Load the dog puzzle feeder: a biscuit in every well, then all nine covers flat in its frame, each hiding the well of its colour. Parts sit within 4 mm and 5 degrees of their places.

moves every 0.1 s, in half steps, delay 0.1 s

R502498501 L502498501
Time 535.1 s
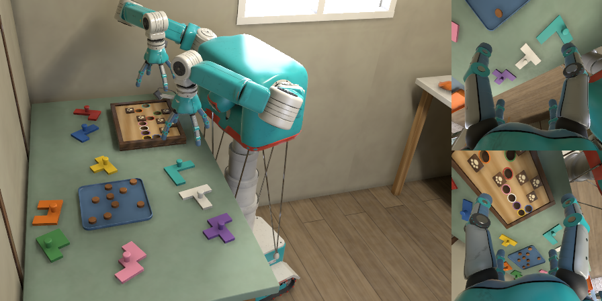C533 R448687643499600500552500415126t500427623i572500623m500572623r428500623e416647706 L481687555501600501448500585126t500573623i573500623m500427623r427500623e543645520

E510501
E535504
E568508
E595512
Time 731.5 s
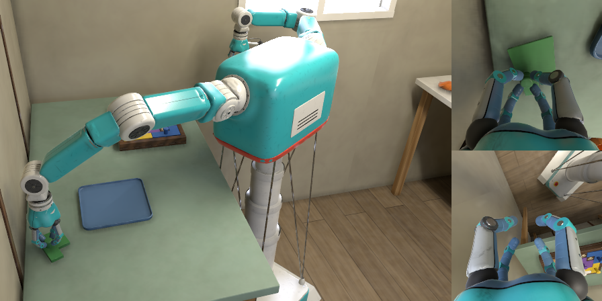C533 R527705724500600500427500432044t500471623i528500623m500529623r471500623e595659747 L389740490500600500536500593018t500516622i515500621m500485621r484500621e449648505

Lt500482490i475500484m500524485r524500485
L502494500t500478486i469500477m500530478r531500478
L502478500i470500478
L500460500m500529479r529500479
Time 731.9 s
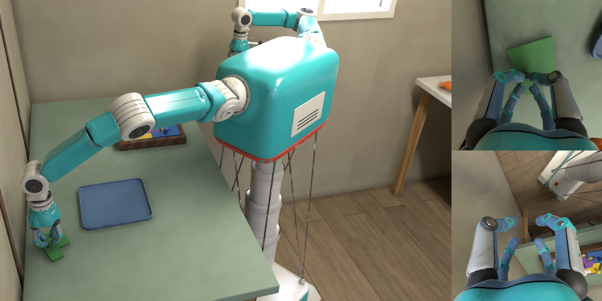C533 R527705724500600500427500432044t500471623i528500623m500529623r471500623e595659747 L389740491500600500536500593014t500514622i514500621m500486621r486500621e449647505

L500450500
L501452508i471500479m500528480
L498466534
L493478563500502500500
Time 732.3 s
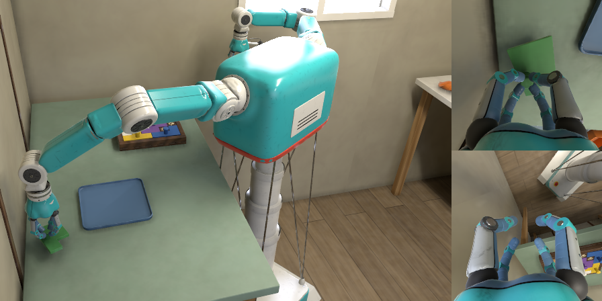C533 R527705724500600500427500432044t500471623i528500623m500529623r471500623e595659747 L389731491500600500536500593014t500514621i513500621m500486621r486500621e451642505

L491484596500504500500
L489482618500506500500
L488480628500508500500
L488478630502508500500
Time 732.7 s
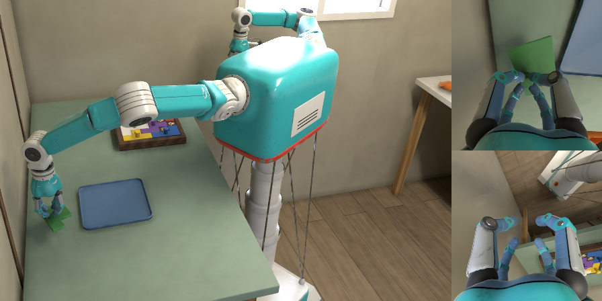C533 R527705724500600500427500432044t500471623i528500623m500529623r471500623e595659747 L387727510500600500539500592014t500514621i513500621m500486621r486500621e451639506

L488480630502506500500t500480487r528500480
L488480630500506500500
L486480630500508500500e459534533
L488480630502508500500
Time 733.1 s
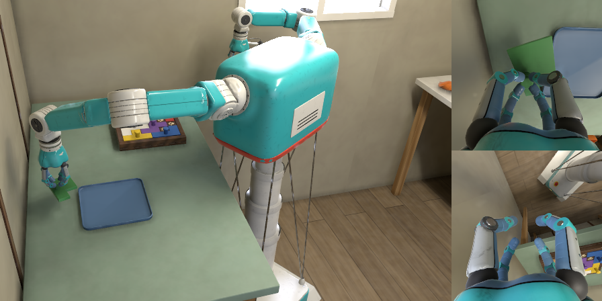C533 R527705724500600500427500432044t500471623i528500623m500529623r471500623e595659747 L385723538500600500544500590014t500514621i513500621m500486621r486500621e446644509

L493484632502508500500
L500490629500506500500
L509494630500506502500
L518496629500508502500
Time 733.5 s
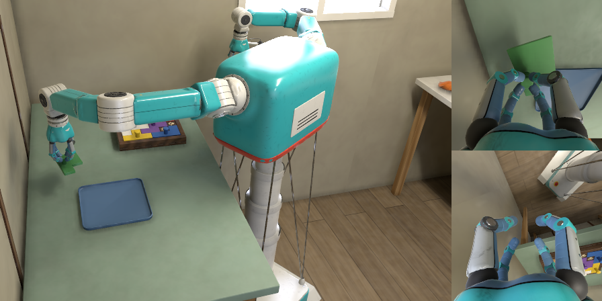C533 R527705724500600500427500432044t500471623i528500623m500529623r471500623e595659747 L383720567501600500548500587014t500514622i513500621m500486621r486500621e436653519

L530496625500508500500
L540496622502506500500
L550498619502506500500
L557498616500508500500
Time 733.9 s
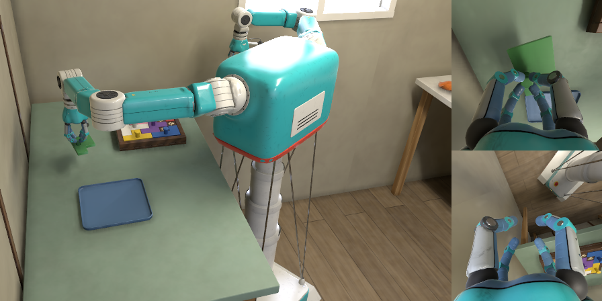C533 R527705724500600500427500432044t500471623i528500623m500529623r471500623e595659747 L389720594500600500553500585014t500514622i513500621m500486621r486500621e428659534

L563498614500508500500
L567496613500508500500
L567496611502506502500
L569496611502506502500e492510593
